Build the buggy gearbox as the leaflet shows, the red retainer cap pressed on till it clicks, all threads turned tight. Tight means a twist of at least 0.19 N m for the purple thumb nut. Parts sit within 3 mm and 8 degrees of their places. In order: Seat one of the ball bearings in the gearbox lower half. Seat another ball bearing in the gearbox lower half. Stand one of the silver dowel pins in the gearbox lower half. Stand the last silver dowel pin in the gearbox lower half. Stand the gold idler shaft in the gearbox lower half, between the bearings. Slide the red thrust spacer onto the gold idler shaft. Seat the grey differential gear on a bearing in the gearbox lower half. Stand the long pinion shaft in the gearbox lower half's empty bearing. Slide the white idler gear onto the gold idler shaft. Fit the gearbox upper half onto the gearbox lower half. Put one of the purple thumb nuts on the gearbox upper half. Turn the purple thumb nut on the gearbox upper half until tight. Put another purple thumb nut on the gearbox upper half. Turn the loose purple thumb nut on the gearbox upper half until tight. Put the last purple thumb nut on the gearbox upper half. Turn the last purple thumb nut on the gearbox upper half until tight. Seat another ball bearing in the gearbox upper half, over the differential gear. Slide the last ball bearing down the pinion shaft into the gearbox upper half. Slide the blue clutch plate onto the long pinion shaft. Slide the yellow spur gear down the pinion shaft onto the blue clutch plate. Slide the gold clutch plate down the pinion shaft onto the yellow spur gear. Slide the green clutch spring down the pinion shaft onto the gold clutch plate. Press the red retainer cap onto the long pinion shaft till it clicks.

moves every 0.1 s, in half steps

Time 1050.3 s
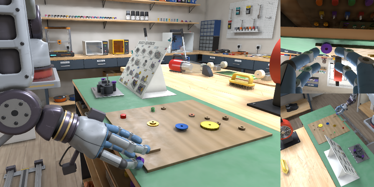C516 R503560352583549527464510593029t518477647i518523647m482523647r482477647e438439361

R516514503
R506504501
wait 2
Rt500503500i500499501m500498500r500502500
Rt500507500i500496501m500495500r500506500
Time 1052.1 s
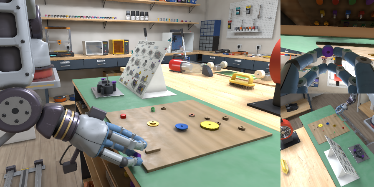C516 R502558352583549527464510593018t518485647i518519647m482507644r482493644e438438362

hold
R500500500
hold
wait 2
R502476502499500506500
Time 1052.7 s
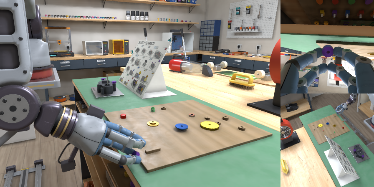C516 R502558352583549527464510593018t518485647i518519647m482507644r482493644e437437362

R503450510495500514500
R509422531493502529500
R513414557490502541500
R515424581487500551500
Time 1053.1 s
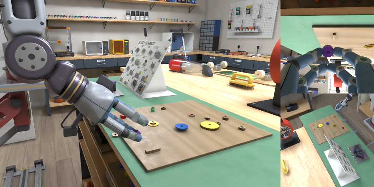C516 R503544358572565523463508593018t518485647i518519647m482507644r482493644e438417377

R515448595487500555500
R515466597485496554500
R511480583482482548500
R511492573484468544500
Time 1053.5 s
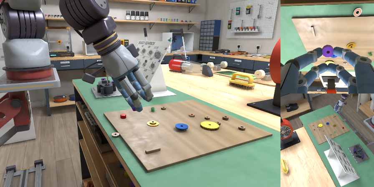C516 R505537377543589517457504590018t518485647i518519647m482507644r482493644e443401402

R508500568483452538500
R502502562481428532500
R495504559478410528500
R489506561474404524500
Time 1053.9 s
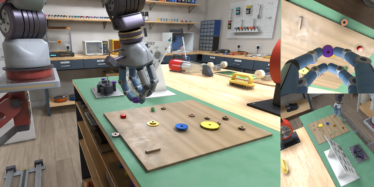C516 R505537390512598516420500560018t518485647i518519647m482507644r482493644e450400412

R485504578474414518500
R479502606483434512500
R473500627493446507500
R465500630498444504500
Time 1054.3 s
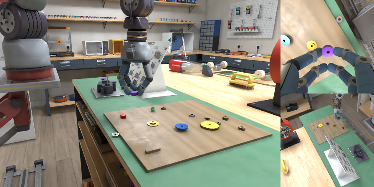C516 R500538411497600504401497512018t518485647i518519647m482507644r482493644e452397427

R459500622502430502500
R454500613504414502500
R448498609504402504500
R443498608502396504500
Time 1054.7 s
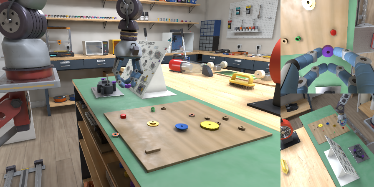C516 R491538435493600502411495454018t518485647i518519647m482507644r482493644e449393441

R439500606502396504500
R435500606502396504500
R431500609502398504500
R430498611500402504500
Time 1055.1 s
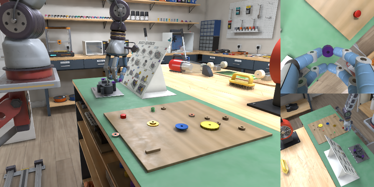C516 R477538458491600496468493406018t518485647i518519647m482507644r482493644e443390455

R429500609500408504500
R429502609500414502500
R427504609500422502500
R427506609500428502500
